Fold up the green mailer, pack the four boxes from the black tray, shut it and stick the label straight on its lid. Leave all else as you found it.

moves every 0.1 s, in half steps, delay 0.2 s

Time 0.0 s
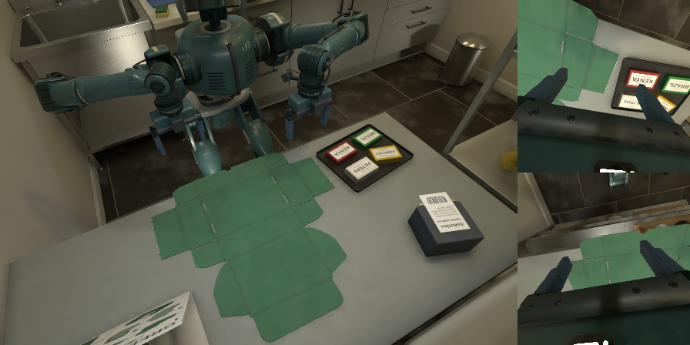C550 R437651408500600500587500549110e362609415 L527650416499600500587501549110e566606479

hold
B499498500
B495493499
B489486497
B483479496
B479473495
B476469494
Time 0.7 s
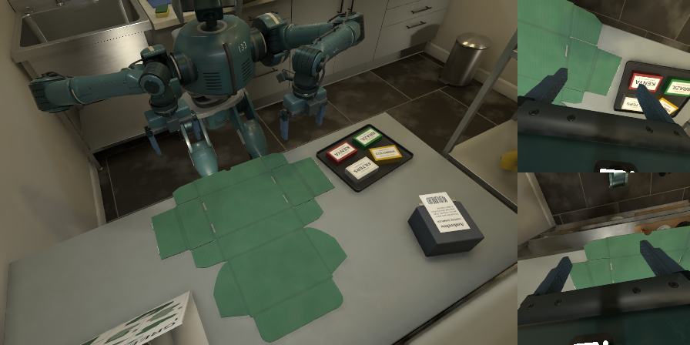C550 R428651409500600500587500548110e355609417 L518650417499600500588501548110e559606480

B474467494
B473466494
B473466494
B474467494
B477471494
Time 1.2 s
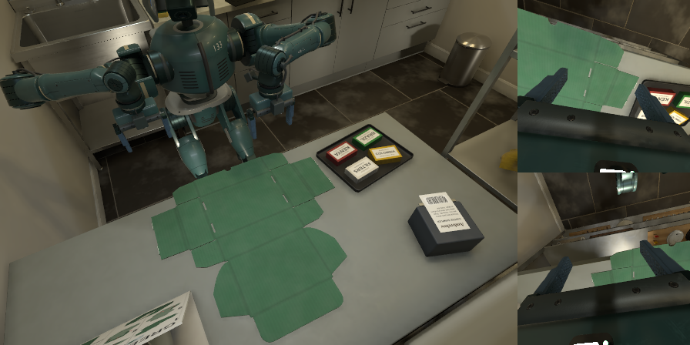C550 R406651413500600500588500547110e331609423 L496650419499600500589501547110e537606481

B481476495
B485482496
B491488498
hold
hold
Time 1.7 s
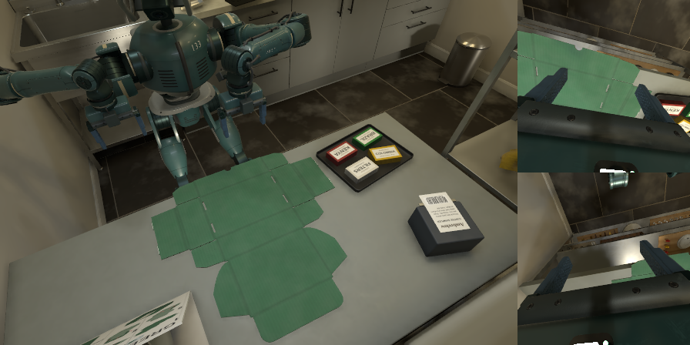C550 R389651416500600500589500545110e315609427 L480649421500600500589500545110e522606482

hold
hold
hold
hold
hold
hold
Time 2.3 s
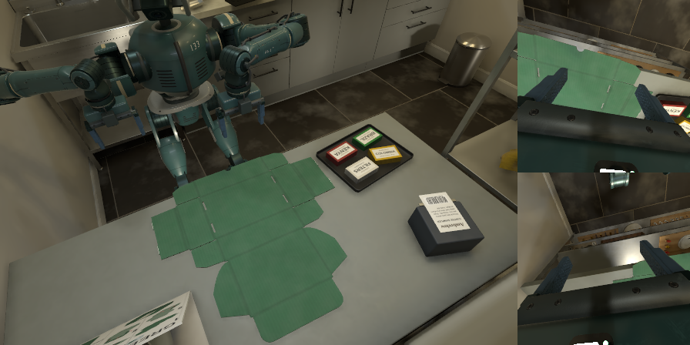C550 R389651416500600500589500545110e315609427 L480650421499600500589501545110e522606482

L499502496497502500500
L500504490494502499500
L502504482490504500500
L503506473486508501500
L503508466480510500500e506516498
L502508459476512498500e508522497
L502506452473514497500e509524499
